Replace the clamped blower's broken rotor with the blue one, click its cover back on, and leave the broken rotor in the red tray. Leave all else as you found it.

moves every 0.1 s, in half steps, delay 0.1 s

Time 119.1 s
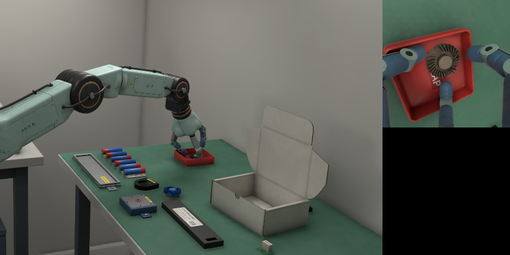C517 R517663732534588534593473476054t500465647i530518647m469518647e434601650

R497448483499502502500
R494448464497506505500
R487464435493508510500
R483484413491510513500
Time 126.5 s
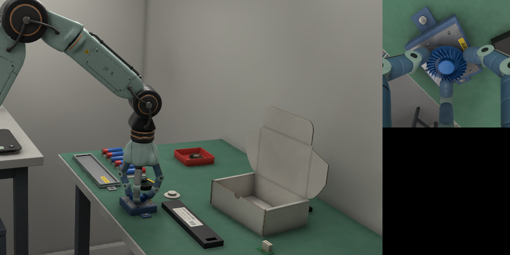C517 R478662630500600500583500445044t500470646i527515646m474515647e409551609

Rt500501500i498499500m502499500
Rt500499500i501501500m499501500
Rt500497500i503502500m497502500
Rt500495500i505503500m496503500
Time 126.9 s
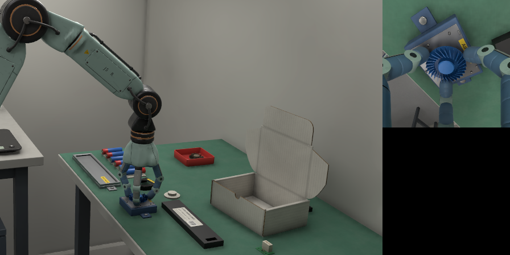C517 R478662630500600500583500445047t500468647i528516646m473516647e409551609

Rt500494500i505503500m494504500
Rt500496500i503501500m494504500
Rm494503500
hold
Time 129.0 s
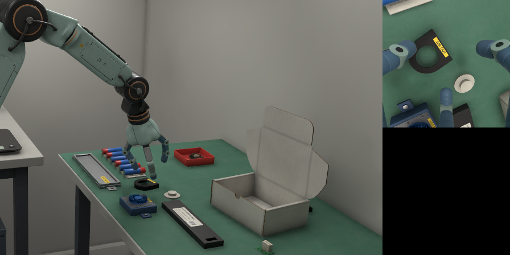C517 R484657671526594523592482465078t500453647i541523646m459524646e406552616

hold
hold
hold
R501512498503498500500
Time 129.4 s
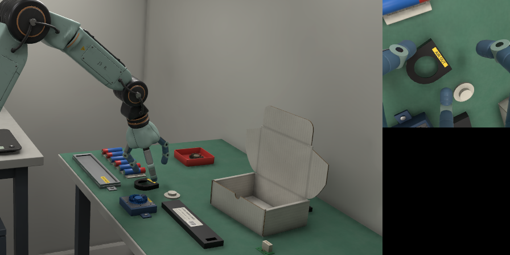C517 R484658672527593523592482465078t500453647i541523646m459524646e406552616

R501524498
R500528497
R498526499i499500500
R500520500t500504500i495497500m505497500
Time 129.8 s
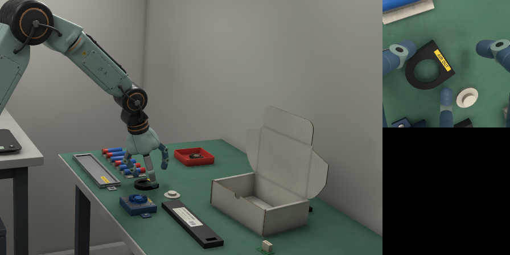C517 R484663671527593524592482466078t500453647i540523646m459524646e409554617

R500514500t500503500i498499500m503498500
Rt500504500i496498500m505497500
Rt500501500i501500500m500499500
Ri501500500
Rt500510500i491495500m509495500
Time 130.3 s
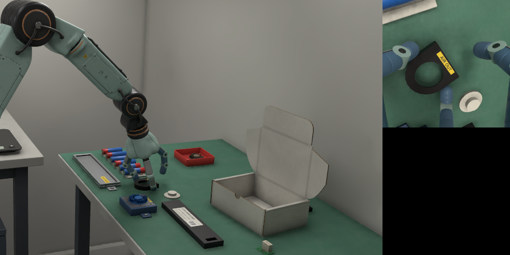C517 R484665671527593524592482466070t500457647i538522647m463522646e409554618

Rt500504500i495498500m504497500
Rt500505499i493497499m506496499
hold
Rt500507499i495497499m507494499
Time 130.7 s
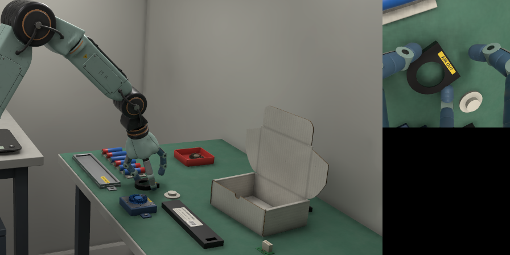C517 R484665671527593524592482466062t500460647i532519646m466521646e409554618

R500498500t500507499m506494499
R500492500
R500482500
R500474500
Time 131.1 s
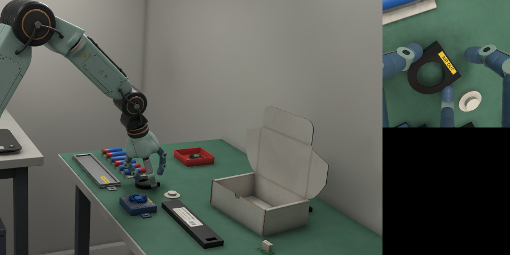C517 R484664671527593524592482466058t500461647i528516646m466522647e409554618

R500468500m505492499
R500472500
hold
hold
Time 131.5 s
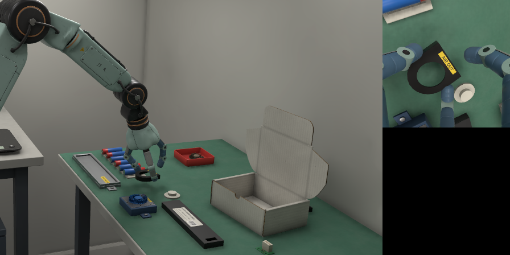C517 R484658671527593524592482466058t500461647i527516646m466522647e406552616

hold
R501484496500502500500
R501470488500504500500
R498470467500506500500
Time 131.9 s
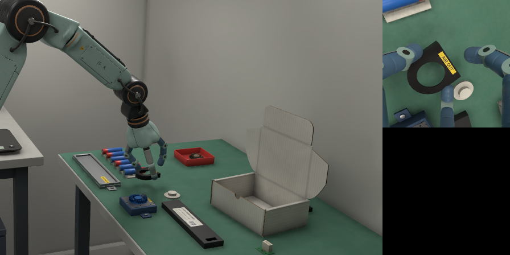C517 R484655670527593524592482464058t500461647i527516646m466521647e405551615

R498480447500510500500
R496486429499514502500
R497492417499516502500
R496498414499518502500
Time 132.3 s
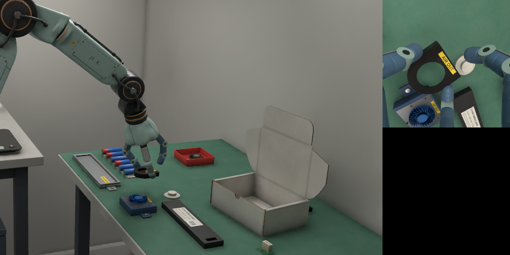C517 R483652656529593522588483456058t500461647i527516646m466521647e399547609

R496500414497518500500
R497502424498516499500
R496506432500514500500
R497512444499510502500
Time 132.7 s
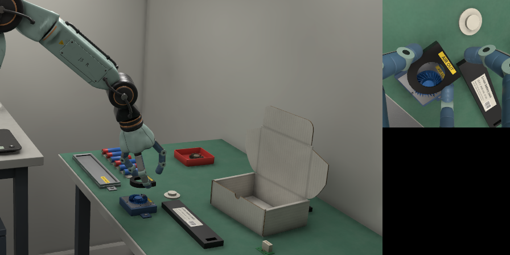C517 R483652639531593518582483446058t500461647i527516646m466521647e394545605

R499516456497508500500
R499520473
R500522490500502500500
R500514497500502500500
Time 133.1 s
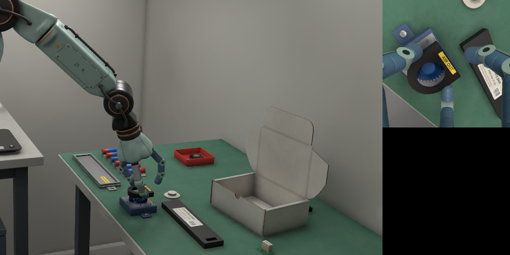C517 R482656632532593516580483443058t500461647i527516646m466521647e395545605

hold
R500500500
hold
R500502500
R499508502
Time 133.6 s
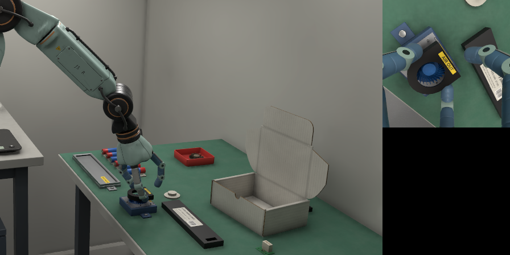C517 R482657632532593516580483442058t500461647i527516646m466521647e395546605

R499512502
R500512500
R500510500
R500506500
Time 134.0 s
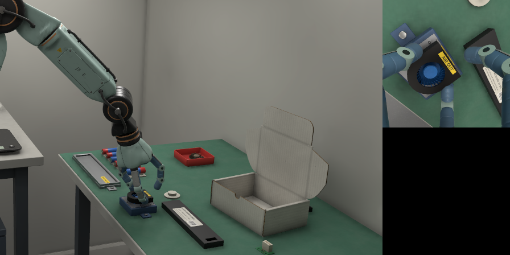C517 R482659632532593516580483442058t500461647i527516646m466521647e397546605

R500504500
R500504500
Rt500504499m504494499
Rt500501500m501498500
Rt500499500i501501500m499500500
Rt500497500i503502500m497501500
Rt500497500m497501500
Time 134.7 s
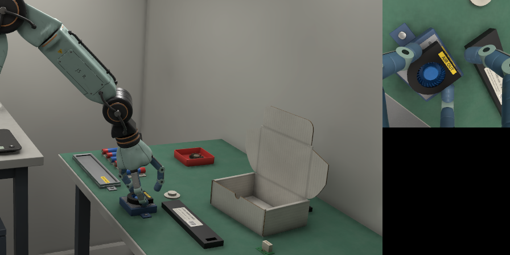C517 R482660632532593516580483442060t500459647i528517646m466522647e397546605

Rm497501500
Ri502501500
Rm496501501
Rt500496500i508505501m491504501
R500500500i509505501m489504501
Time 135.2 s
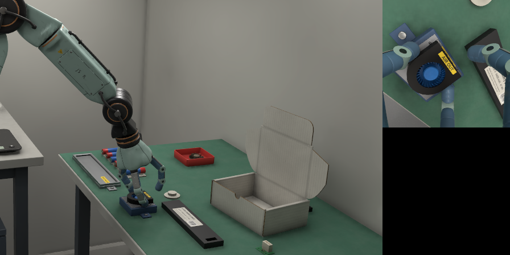C517 R482660632532593516580482442065t500457647i532519646m465523646e397546605

R500498500m488503500
Ri505502500m492501500
hold
hold
Rm497499500
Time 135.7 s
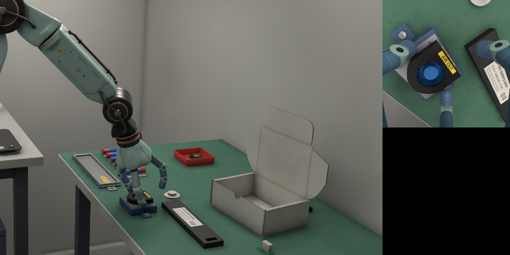C517 R482660632532593516580482442079t500453647i540523646m457525647e397546605

R500500500
R500490500
R500480500499500502500m498499500
R497474500498500506500m503499500
R496476499495498511500t500506500i495497500m506498500
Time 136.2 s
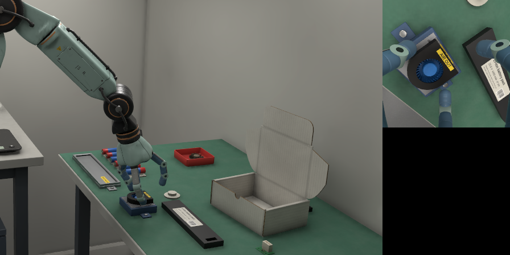C517 R482657632531594515580483443080t500453647i541523646m454524647e396546605

R495484497492498519500t500512500i490494500m511495500
R493492495488500524500t500512500i490494500m511495500
R491498496488500524500t500513500i490494500m511495500
R491504496488498524500t500513500i489494500m511494500
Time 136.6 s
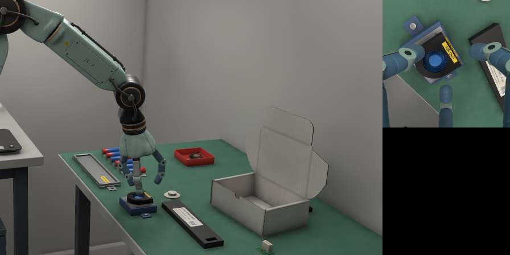C517 R480654631515599508582492444056t500466647i531518647m466519647e399547606

R491512496487498525500t500506500i490494500m511494500
R492518497487498522500t500506500i496498500m510494500
R496512499492500514500i496498500m505497500
R498504499t500502500i499500500m501499500
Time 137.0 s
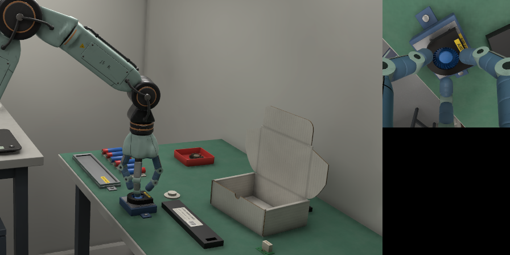C517 R478657630500600500584500445035t500475647i523513647m477513647e406550608

Rt500502499i497498499m501499499
Rt500500499i499499500m502499500
R500502500
R500510500t500499500
R502516501500500497500
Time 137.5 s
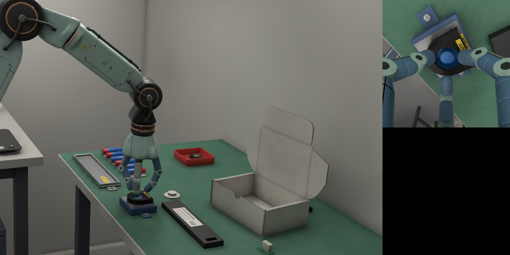C517 R478657630499600500583501445032t500476646i521512647m479512647e407550609

R502512501
R500508500
R500514500
R500520500
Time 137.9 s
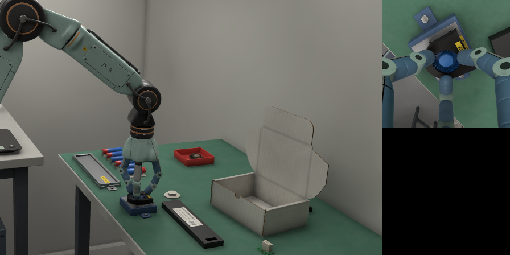C517 R478659630501600500583499445032t500476646i521511646m479512646e407550609

R500524500i500501501
R500530500i499500500m501500500
R500532500
R500528500
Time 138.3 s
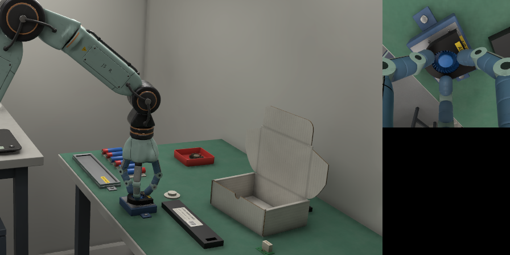C517 R478659630501600500583499445032t500476645i521511645m479512645e407550609

R500514500
R500498500
R500486500
R500478500
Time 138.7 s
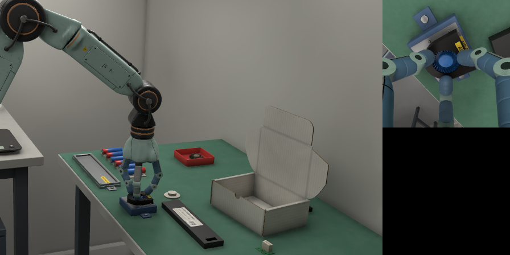C517 R478658630500600500583500445031t500476646i520511646m480512646e407550609

R500484500
Ri501501500m499500500
R500500500i500501500m500500501
Rm500500501
R498496499
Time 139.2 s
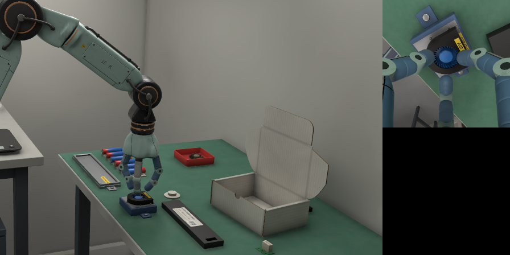C517 R478656630501600500583499445031t500476646i520512646m479512646e406550608

R500482500501500498500t500494501i505503501m495503500
R500464500502500497500t500484501i514508501m486508500
R496450499505500489500t500478500i520511501m480512500
R491444496507500480500t500482500i518510500m483510500
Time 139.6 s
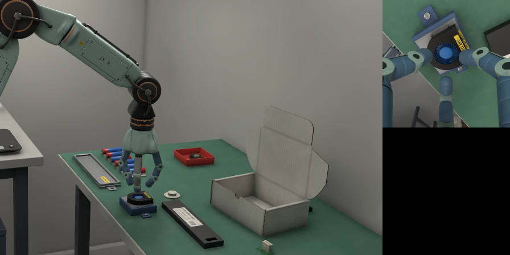C517 R478651630503600501583498445049t500466647i527516647m472516647e401547606

R485440494510500475500
R481442492511500474500
R480446491511500474500i502501500
R477450491510500475500
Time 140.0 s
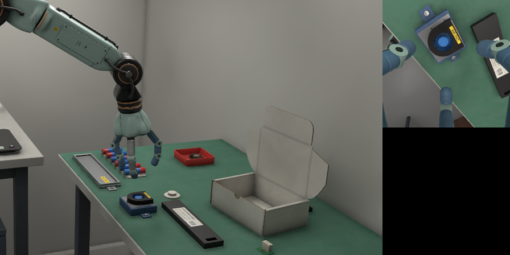C517 R475638629521597509582487444079t500452647i541524647m459523647e382542600

R479456492508500481500
R483464493504500488500
R491480496502500494500
hold
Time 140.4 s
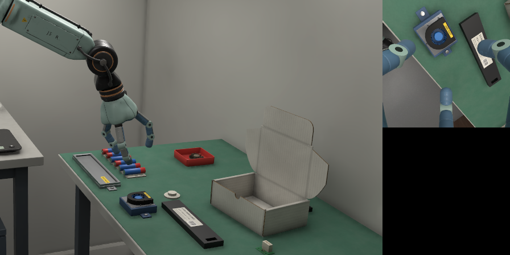C517 R471629627534593513580479444080t500452647i542524647m459524647e371541597

hold
hold
R500500500
hold
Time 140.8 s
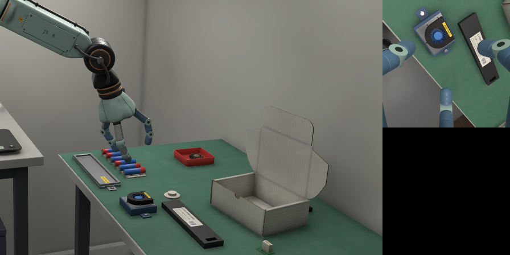C517 R471629627534593513580479444080t500452647i542524647m459524647e371542597

hold
hold
hold
hold
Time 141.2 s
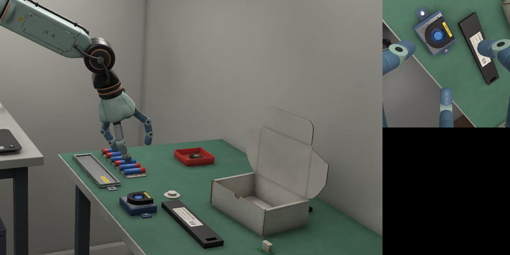C517 R471629627534593513580479444080t500452647i542524647m459524647e371542597

hold
hold
hold
hold
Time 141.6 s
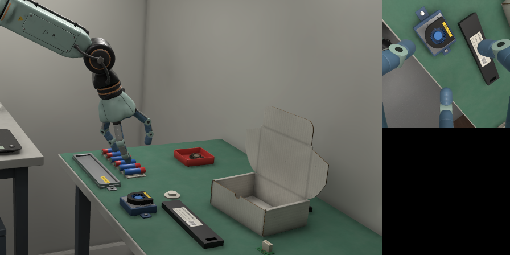C517 R471629627534593513580479444080t500452647i542524647m459524647e371542597

done
